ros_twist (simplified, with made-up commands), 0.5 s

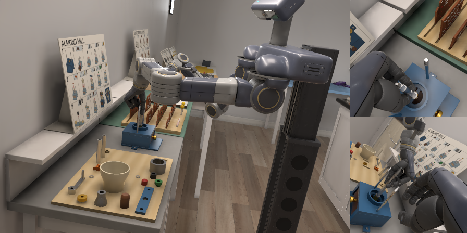R 471 -283 216, 22 48 -85, 31 79 53, 20, tips 15 30 124, 21 64 125, 4 64 125, -12 65 122, -28 67 109. L 517 -124 146, -35 -19 -92, -84 49 22, 0, tips 1 -39 122, 17 -49 125, 6 -45 63, -10 -43 56, -22 -42 50. Base. Camera 272 1210 549, 7 -95 -29, -99 -11 13

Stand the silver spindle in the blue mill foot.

right_twist: {linear: {x: 0.000, y: 0.000, z: 0.000}, angular: {x: 0.00, y: 0.00, z: 0.00}}
right_gripper: {position: 0.020}
right_thumb: {thumb_x: 0.000, thumb_y: 0.000, thumb_z: 0.000}
right_index: {index_x: 0.000, index_y: 0.000, index_z: 0.000}
right_middle: {middle_x: 0.000, middle_y: 0.000, middle_z: 0.000}
right_ring: {ring_x: 0.000, ring_y: 0.000, ring_z: 0.000}
right_little: {little_x: 0.000, little_y: 0.000, little_z: 0.000}
left_twist: {linear: {x: 0.000, y: 0.000, z: -0.007}, angular: {x: 0.00, y: 0.00, z: 0.00}}
left_gripper: {position: 0.000}
left_thumb: {thumb_x: -0.005, thumb_y: 0.014, thumb_z: 0.006}
left_index: {index_x: -0.004, index_y: -0.017, index_z: 0.007}
left_middle: {middle_x: 0.000, middle_y: 0.001, middle_z: 0.005}
left_ring: {ring_x: 0.000, ring_y: 0.002, ring_z: 0.003}
left_little: {little_x: 0.000, little_y: 0.000, little_z: 0.000}
cmd_vel: {linear: {x: 0.000, y: 0.000}, angular: {z: 0.000}}
